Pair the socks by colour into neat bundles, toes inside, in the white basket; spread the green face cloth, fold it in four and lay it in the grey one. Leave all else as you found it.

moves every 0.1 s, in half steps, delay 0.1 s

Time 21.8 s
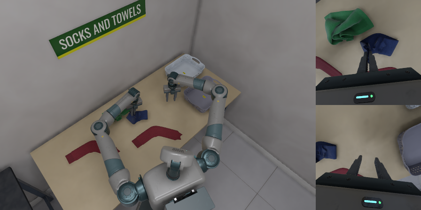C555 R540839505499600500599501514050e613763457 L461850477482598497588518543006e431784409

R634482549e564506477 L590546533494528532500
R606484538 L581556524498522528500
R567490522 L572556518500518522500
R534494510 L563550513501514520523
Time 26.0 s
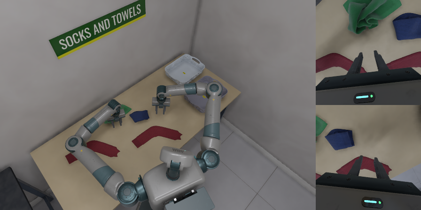C555 R509839469498600501600502497044e594755459 L426849445493600500592507538044e385786374

R376506392499512503497 L375488406501490493497
R377506394501510502500e364490492 L376486408502490495500
R377506394501510502497e360490485 L376488408502490495500
R379506393499510503500e361492478 L376488408502490495500
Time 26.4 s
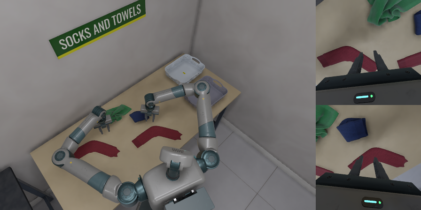C555 R487840450497600501599503489040e568752459 L404847429497600501590502544041e370786348

R379506393499512503500e360496471 L376488408502490495497
R379506393499512503500e361500464 L376488410502490495500
R380506395499512503497e362502457 L376486410500490496500
R380506395500510504500 L378488409500490496500
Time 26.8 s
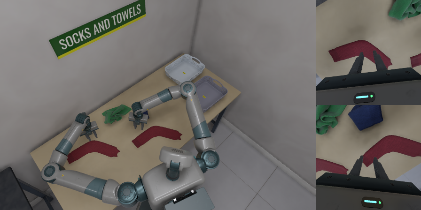C555 R467842433497600501598503483037e546751453 L384846415500600502588499548038e364786329

R380508395500510504500 L378490409500490496500
R380518395500512504500 L378500409500490496500
R384532397499514503500 L381516410501490497500
R389552403499514503500 L385538414501488497500
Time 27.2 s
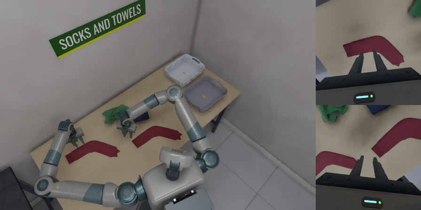C555 R448844417496600502597505477037e525754444 L364845401503600502585496553038e363787313

R400566412499514503500e382550429 L396558422501488497500
R419572427499512503500 L414566436500488500500
R440564447501510502500 L436562452500490500500
R466544468 L462542470
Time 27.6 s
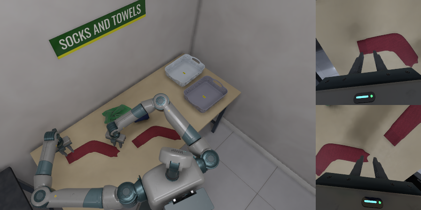C555 R434852405496600501595504470037e511759436 L349853390505600503581494558038e363789305

hold
R496508493
hold
hold
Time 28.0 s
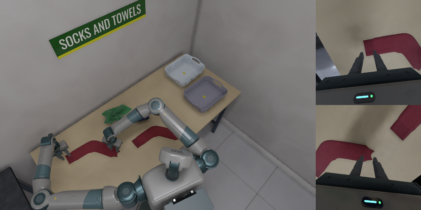C555 R429858401495600502595505468037e506763432 L344858387505600503580494560038e363790302

hold
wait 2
R504498500 L504496500
R507498501 L506496504
hold
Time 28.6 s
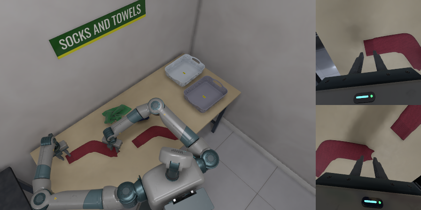C555 R429858401495600502595505468037e506763432 L344859386505600503580494560038e363790302

R505498502
L504496500
hold
hold
R502522499 L501520502
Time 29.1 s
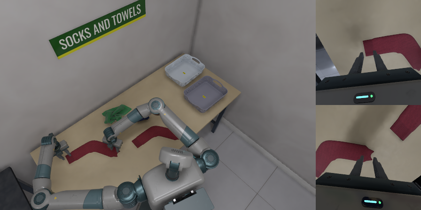C555 R429858401495600502595505468037e506763433 L345858387505600503580494560038e363790302

R502546499 L500546504
R502566499 L498566505
R500570500499500503500 L499570503501502502500
R502562499 L501560502
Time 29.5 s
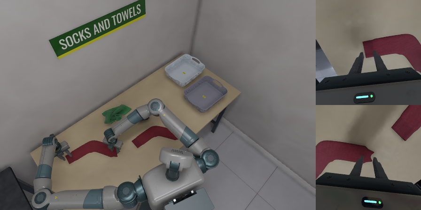C555 R429864401495600502595505468037e505767433 L344864388505600503580494560038e363792303

R501548497 L503548501e500510509
R499530498 L506528504
R494514501500500500488 L509514504500500500487
R488504504 L513504507
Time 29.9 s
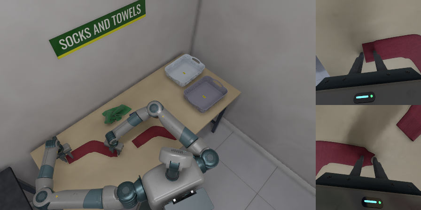C555 R429873401494600501595506468037e504773433 L344873388504600503580495559036e363794304

R487504504500500500490 L514500506500500500490
R487504504501500502490 L515500508500500500490
R488504504500500500493 L515502508500500500493
R489504505500500500493 L513502509500500500493
